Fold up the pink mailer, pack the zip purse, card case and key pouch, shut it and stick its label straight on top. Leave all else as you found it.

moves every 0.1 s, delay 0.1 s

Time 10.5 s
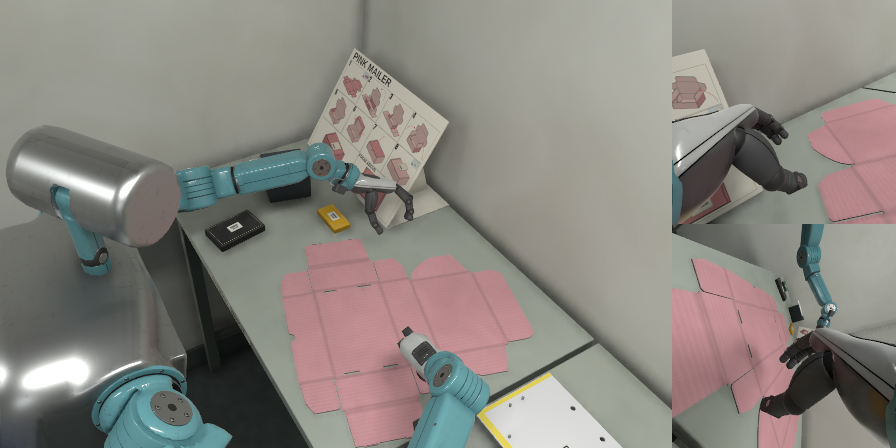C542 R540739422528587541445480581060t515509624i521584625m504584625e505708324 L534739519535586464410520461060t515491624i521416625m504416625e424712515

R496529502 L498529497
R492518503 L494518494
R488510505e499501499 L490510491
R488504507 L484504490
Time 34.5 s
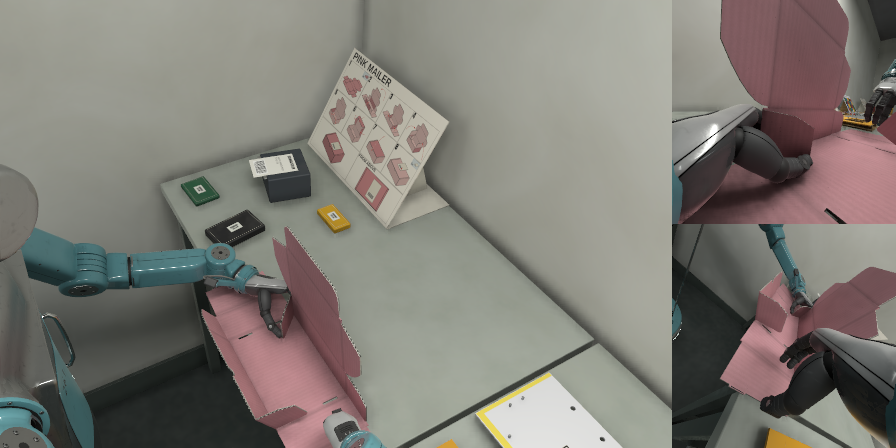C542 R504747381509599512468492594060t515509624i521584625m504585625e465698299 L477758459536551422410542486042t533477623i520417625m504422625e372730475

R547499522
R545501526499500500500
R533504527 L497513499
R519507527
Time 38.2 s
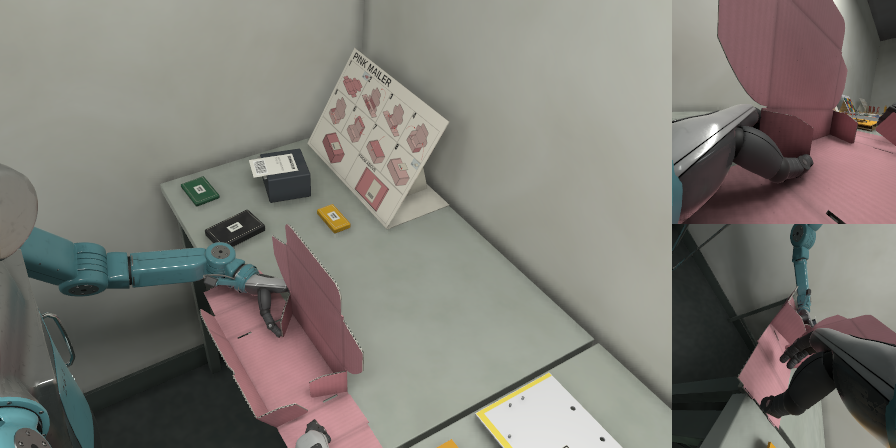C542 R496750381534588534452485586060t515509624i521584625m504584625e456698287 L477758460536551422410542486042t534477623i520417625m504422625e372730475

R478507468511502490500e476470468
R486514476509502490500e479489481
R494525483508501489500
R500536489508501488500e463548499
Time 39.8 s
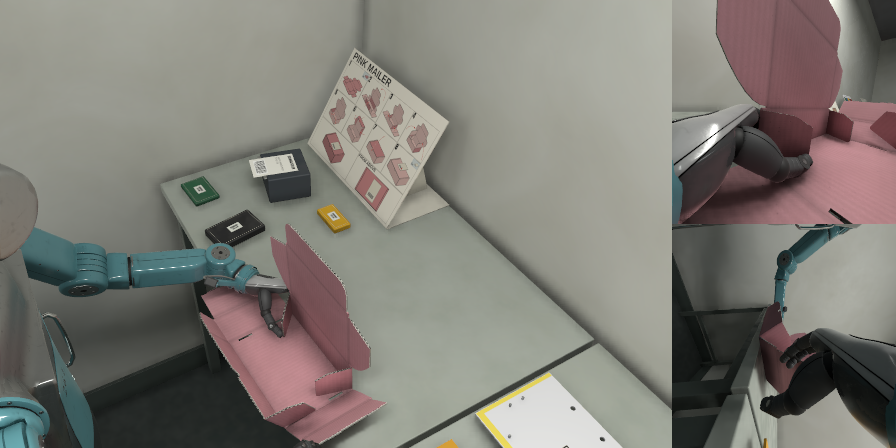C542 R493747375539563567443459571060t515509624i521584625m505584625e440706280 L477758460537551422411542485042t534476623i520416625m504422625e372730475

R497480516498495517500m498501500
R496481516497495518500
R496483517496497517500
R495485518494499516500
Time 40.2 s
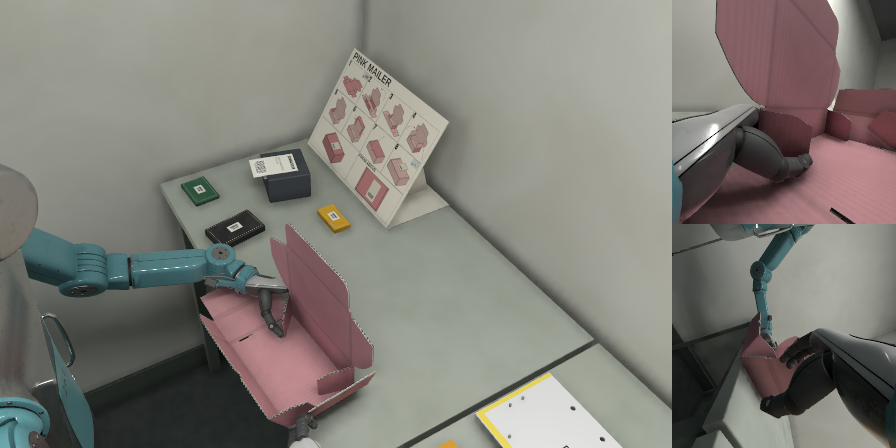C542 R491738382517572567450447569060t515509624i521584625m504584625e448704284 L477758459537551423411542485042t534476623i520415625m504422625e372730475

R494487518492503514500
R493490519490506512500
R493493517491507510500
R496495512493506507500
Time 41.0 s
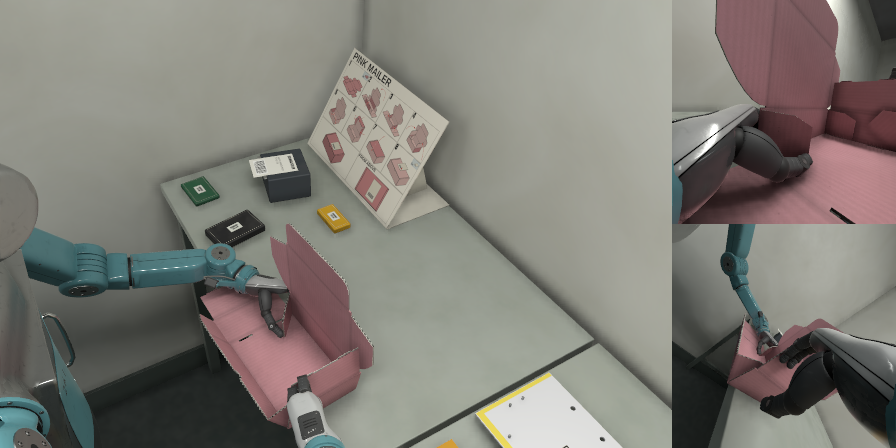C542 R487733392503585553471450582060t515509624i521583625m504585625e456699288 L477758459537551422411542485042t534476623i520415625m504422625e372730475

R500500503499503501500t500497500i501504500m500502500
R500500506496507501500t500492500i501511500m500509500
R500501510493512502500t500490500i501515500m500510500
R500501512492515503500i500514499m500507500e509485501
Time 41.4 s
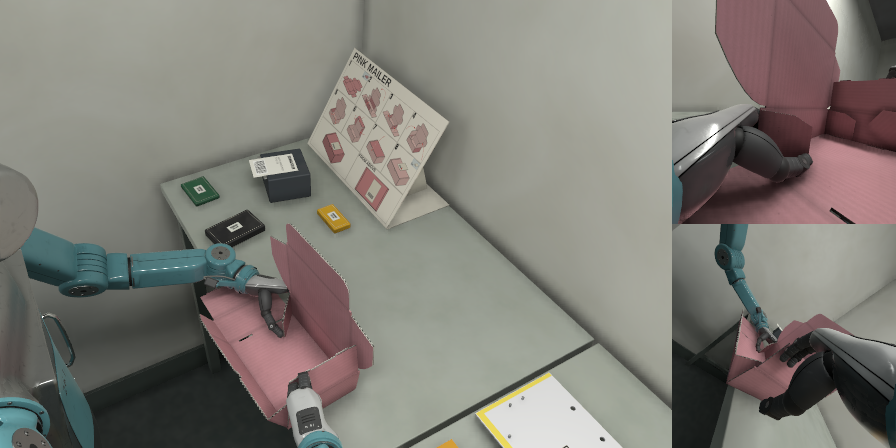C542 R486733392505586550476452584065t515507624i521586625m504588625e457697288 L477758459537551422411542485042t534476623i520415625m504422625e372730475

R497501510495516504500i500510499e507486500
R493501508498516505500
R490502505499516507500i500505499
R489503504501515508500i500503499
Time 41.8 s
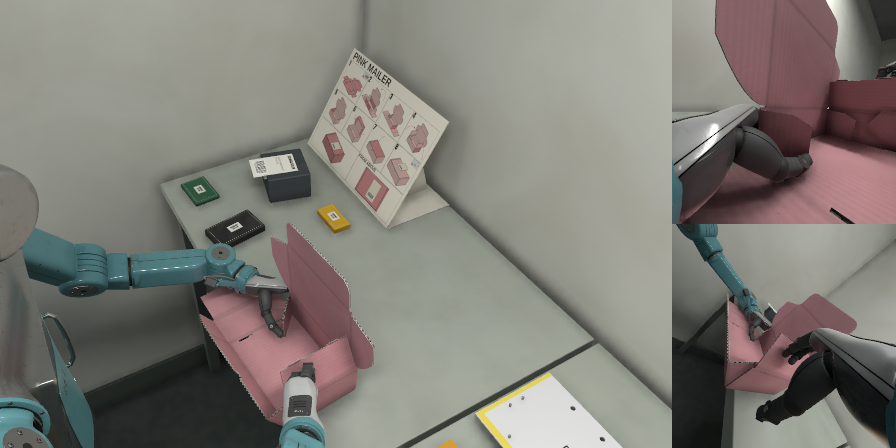C542 R485733396511590541502458591082t515499624i521598625m504594625e459692287 L477758459537551422411542485042t534476623i520415625m504422625e372730475

R488504504502515509500i500502499
R488504503501516508500i501501499
R488504503501517508500
R489505504502517507500i502498500
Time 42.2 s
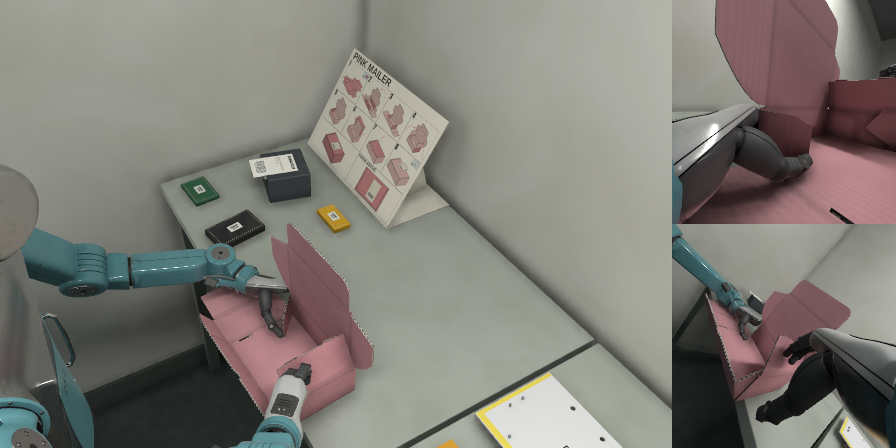C542 R480734398510591541527458586083t515499624i520599624m504594625e456696286 L477758459537551422410542485042t534476623i520415625m504422625e372730475

R490507505504516504500i502497501
R492509507505516501500i502496501
R492510508506516499500i502495501
R493510508506516498500
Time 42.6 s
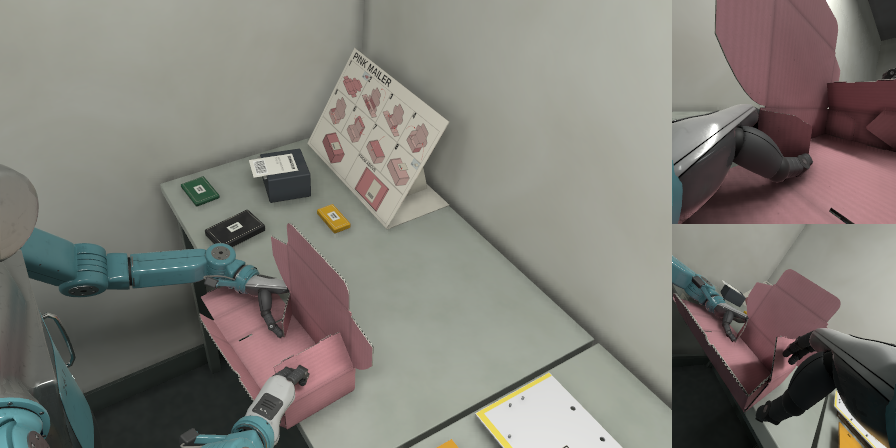C542 R476736400516588545549453574082t515499624i521598625m504594625e448709288 L477758459537551422410542485042t534476623i520415625m504422625e372730475

R494511508506516498500i501495501e462540517
R495511508505516499500e462536520
R502510511502511500500
R510509514498505501500i500496501
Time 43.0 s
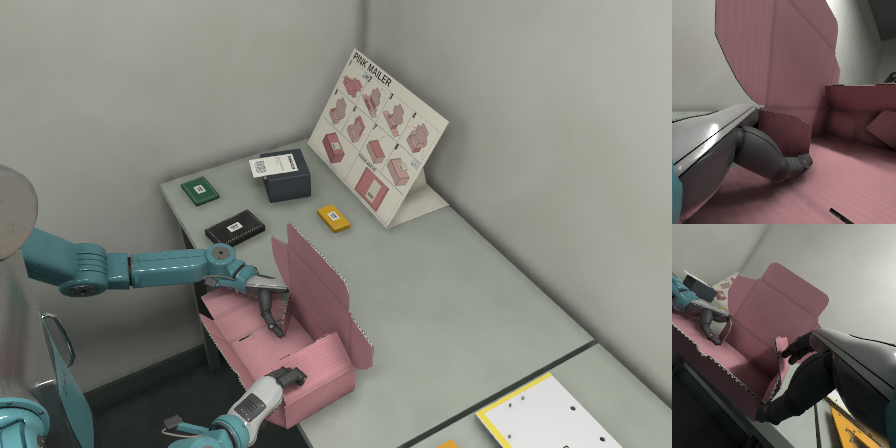C542 R473738404529582549562445556081t515499624i522595625m504594625e433726295 L477758459537551422410542485042t534476623i520415625m504422625e372730475

R515508517495500502500t500501500
R516507520492498503500
R510507521489498504500t500502500
R503508521487498505500t500503501i501500500
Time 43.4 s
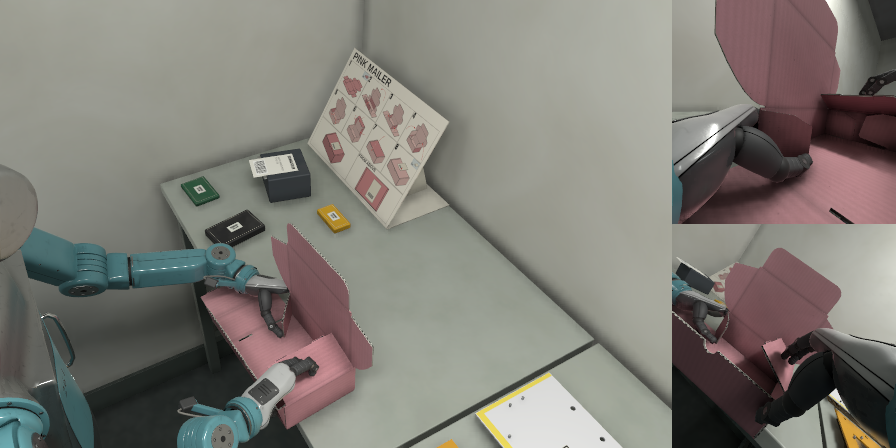C542 R478740410528585544563449559081t515497624i521592626m504594625e437729304 L477758459537551422410542485042t534476623i520415625m504422625e372730475

R499511517485498506500t500505501
R499514511484498506500i500501500
R500515504485496505500t501506501i500501500
R500514498487492503500t501506501i499502500
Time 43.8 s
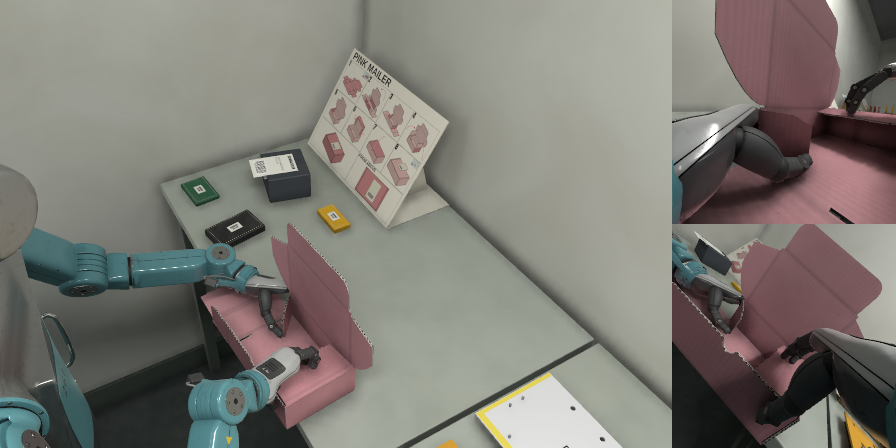C542 R478744416519595525564468569082t514497624i522593626m504596625e446729317 L477758459537551422410542485042t534476623i520415625m504422625e372730475

R500511494489488501500m501497501
R501509490492485500500i499499500m500498501
R501508488493483500500t499506500i500496500m500496500
R501507488493482500500t499509500i500494500m500494500
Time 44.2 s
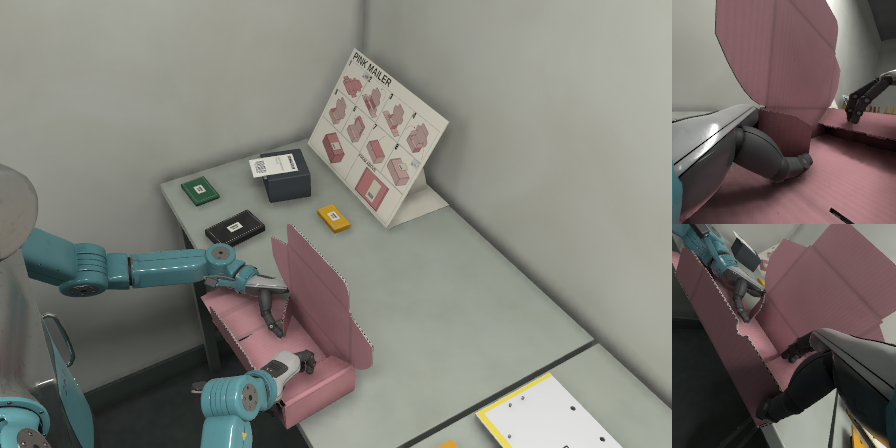C542 R478747414516597517553477582080t516501625i521594626m504598625e451724316 L477758459537551422410542485042t534476623i520415625m504422625e372730475

R501507489494482499500i500495500
R502507489494483499500t499507500i500495500m500493500
R504506492494483499500t498503500i500498500
R506506495495482499500t499500500
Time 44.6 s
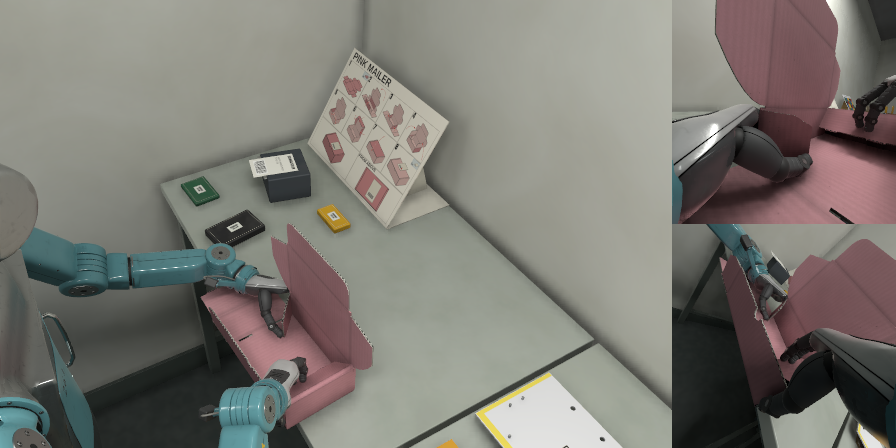C542 R477749409515598512527484595067t516509625i521587626m505595625e456717310 L477758459537551422410542485042t534476623i520415625m504422625e372730475

R508506497496482498500t499497500i500502500
R509505499496483498500t500499500i500501500
R509504500496483498500t500501500i500499500
R507504500497486498500i500499500
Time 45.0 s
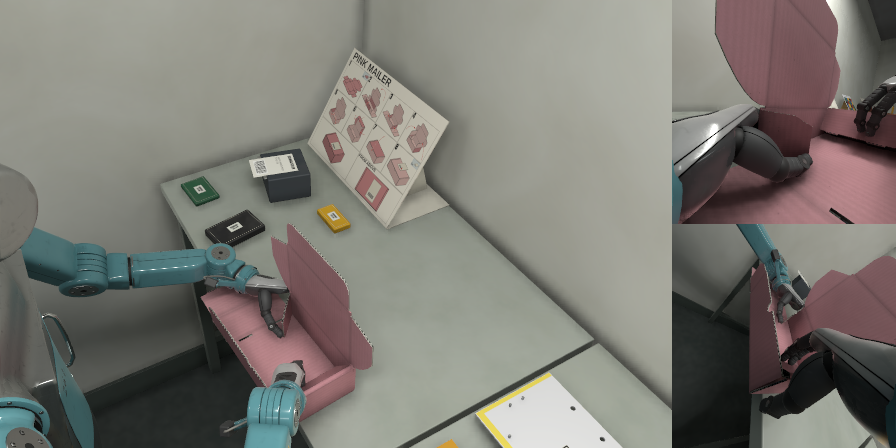C542 R480750408515598511504488599067t515508625i521588626m505592625e461711309 L477758459537551422410542485042t534476623i520415625m504422625e372730475

hold
R502502500t500503500i500497500m500495501
Rt499497499i500501499m499496500
R501501500500500500500m499496500 L501501500500500500500
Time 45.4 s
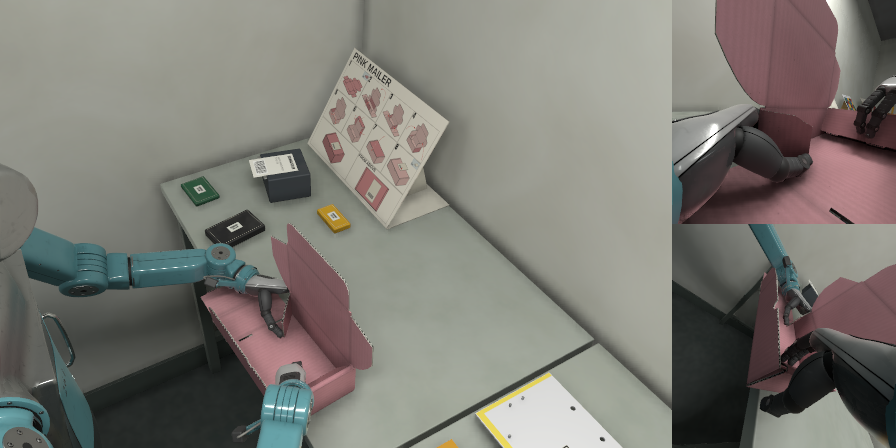C542 R482751408516598511491491599064t516510625i521586626m505591625e463709310 L477758459537551422410542485042t534476623i520415625m504422625e372730475

Ri500502500m499496500
R501500500t500498500
Rm500496500
L498506501
Rt500499500i500501500m500497500
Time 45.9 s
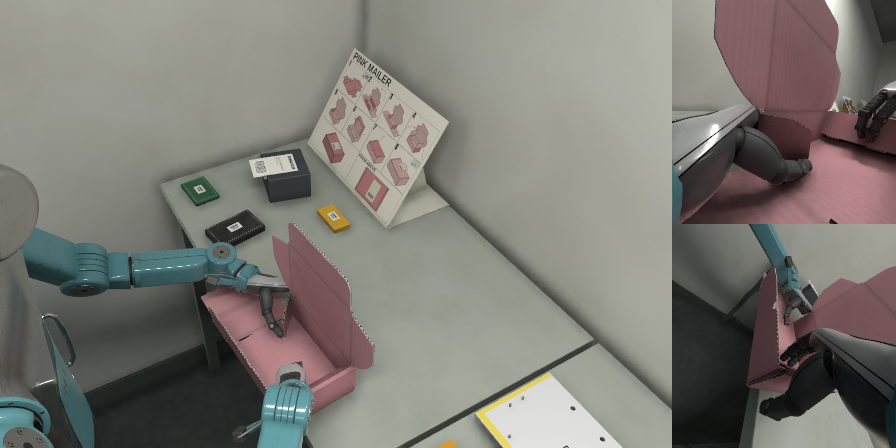C542 R482751408516598511491491599067t515506624i521588626m504589625e463709310 L478757459537550422410541484045t530480624i520417626m504422625e373730475

R498500500501505501500t500495500i500505500m500502500 L495512501504501499500
R495499500501511502500 L492520500506501499500
R493499499501515503500m500503500 L492522500506501500500
R493499500502516503500t500501500i500500499m500499500 L493521499
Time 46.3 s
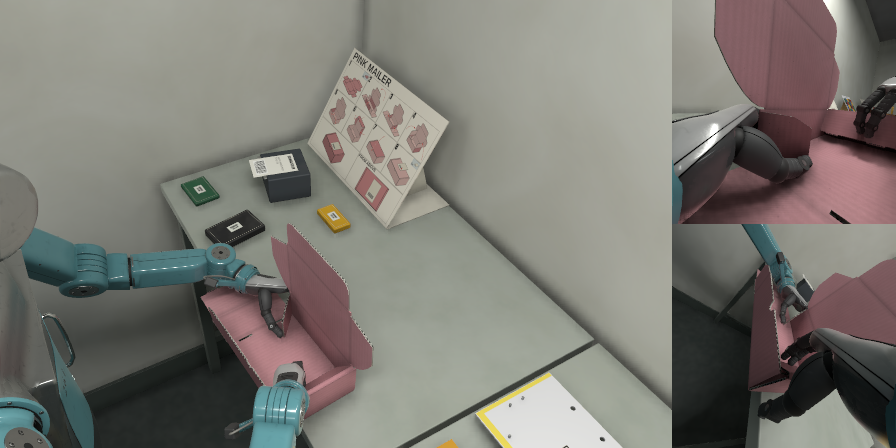C542 R480750408515598510501489599075t515502624i521592626m504592625e462710309 L477758459537551423411543486043t533476623i520414625m504422625e372730475

R498500500501506501500t500504500i500499500m500498500 L494519499
R504502500499492499500t501508501i500496501m500496500
R508504501497485498500i500497501
R509504501497483498500t500505500
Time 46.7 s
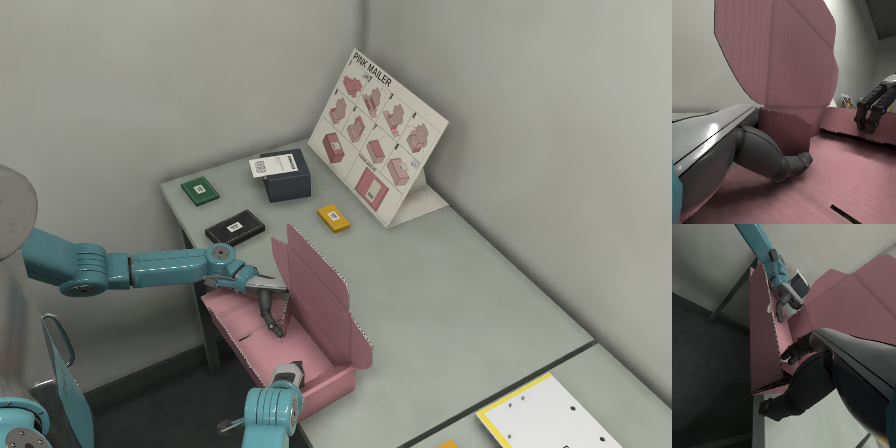C542 R480750408515598511503489599069t515507625i521590626m504592625e461712309 L477759459536552423411543487041t535474622i521414625m504422625e372730475

R508503502497483498500
R508503502497485498500t500502500i500498500m500497500
R507502503498487498500t500503500i500496500m500496500
R507502503498489499500t500503500m500496500
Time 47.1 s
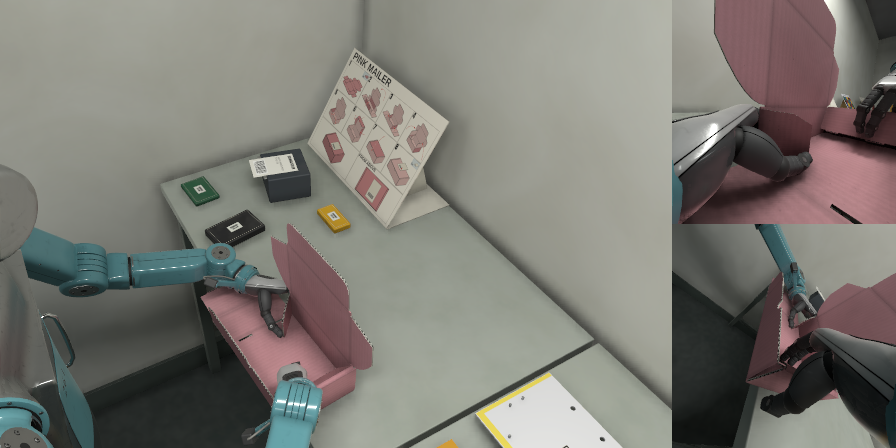C542 R483751408515598510479493598063t515510625i521588626m504590625e465708311 L477759459536552423411543487041t535474622i521414625m504422625e372730475

R506503503498491499500t500503500i500497500m500496500
R506502504498491499500t500503500i500496500m500496500
R506502504498491499500t500503499i500496499m500496500
R507503504497491500500t500503499m500496500
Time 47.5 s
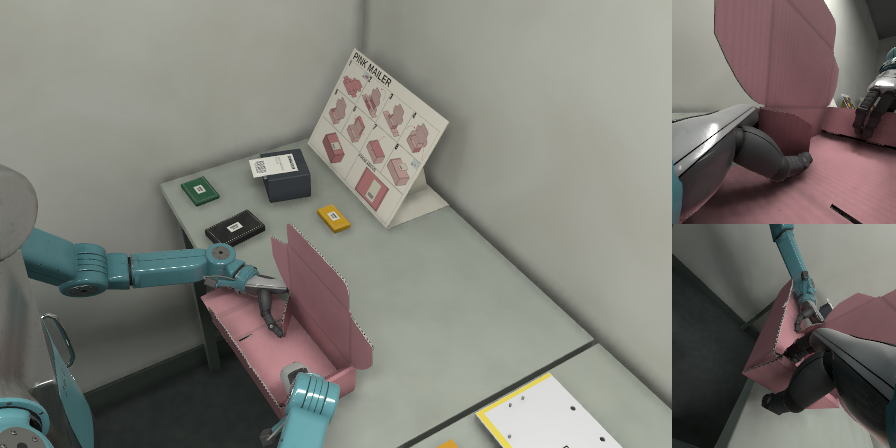C542 R485752410515598510464496593056t515514625i521584626m505586625e467707315 L477759459536552423411543487041t535474622i521414625m504422625e372730475

R507503504497491500500t500504500i500496500m500496500
R506502504498491499500t500504500i500495500m500495500
R505502503499492499500t500504500i500495500
R504502502499494500500t500504500i500495500m500496500
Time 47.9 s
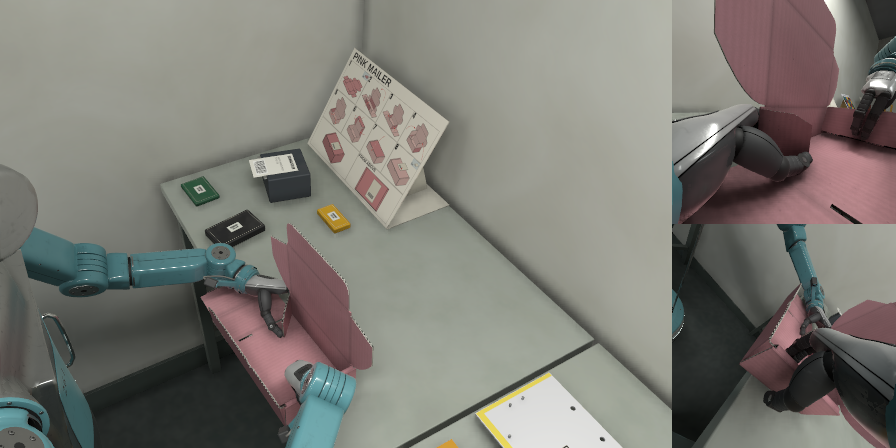C542 R487752411515598509452499588048t516518624i521581626m505581625e469706320 L477759459536552423411543487041t535474622i521414625m504422625e372730475

R503501502499497500500t500504500i499495500m500496500
Ri499495500m500496500
Rt500504499i499494499m500496499
Rt500504499i500494499m500496499
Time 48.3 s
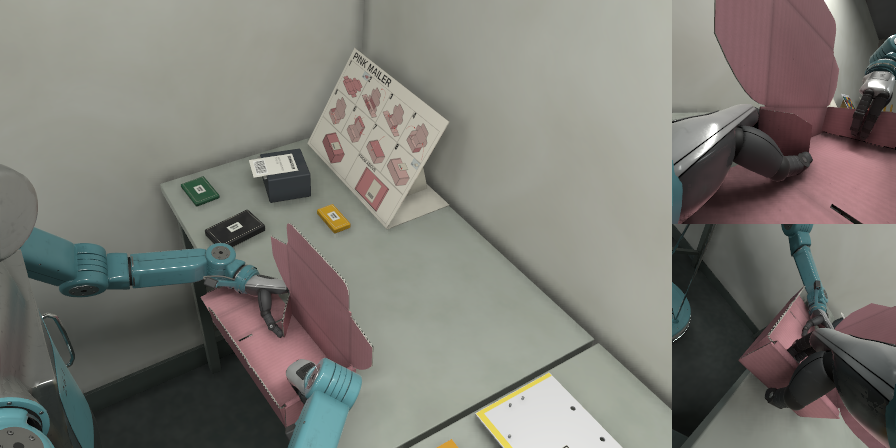C542 R487753412514599509448500586040t516522624i521578626m505577625e470706323 L477759459536552423411543487041t535474622i521414625m504422625e372730475

Rt499496500i500497500m499497500
hold
Ri500498500
Rt500501500i500498500m500499500
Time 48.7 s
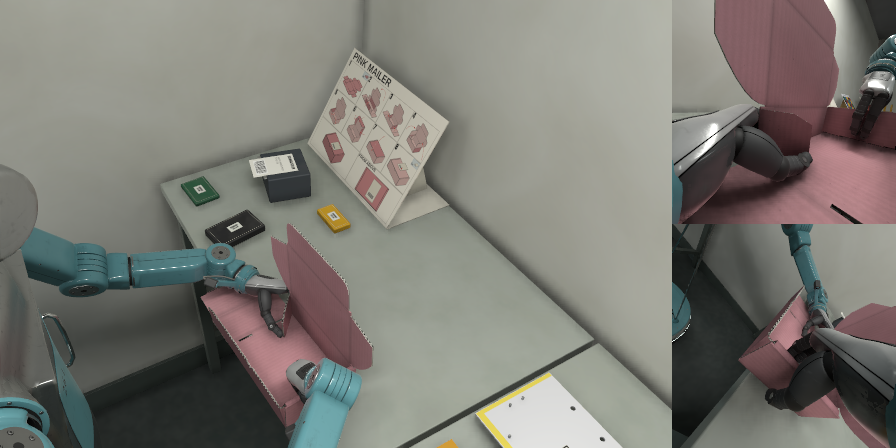C542 R487753412515599509448500586039t515521624i521576626m504575625e470706323 L477759459536552423411543487041t535474622i521414625m504422625e372730475

R502501500t501506499i500496499
Rt501512498i500493499m500497499
R502502499t501519496i500487497m500494498
hold
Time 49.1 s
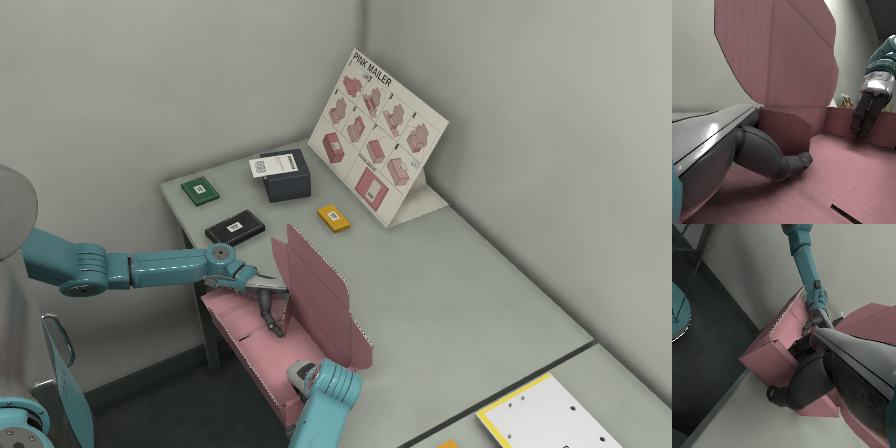C542 R488753411515599509448500586031t516528623i521573625m504574625e470706323 L477759459536552423411543487041t535474622i521414625m504422625e372730475

Rt502517494i499485496m500493498
R501501500t502516494i499486497m500495499
Ri499488497
R500501501t502517494i500486496m500493499
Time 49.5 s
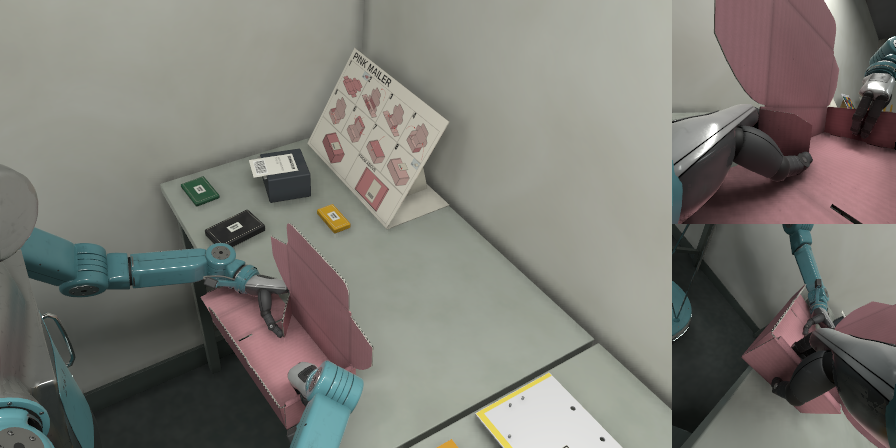C542 R488753411515599509449500586013t516538620i521565623m504567623e470706322 L477759459536552423411543487041t535474622i521414625m504422625e372730475

Rt502517494i500486496m500493499
R500501502t502518493i500486496m501493499
R500502501t502519492i499485495
Rt502520492i499484495m500493498
R501503501m500492498
hold
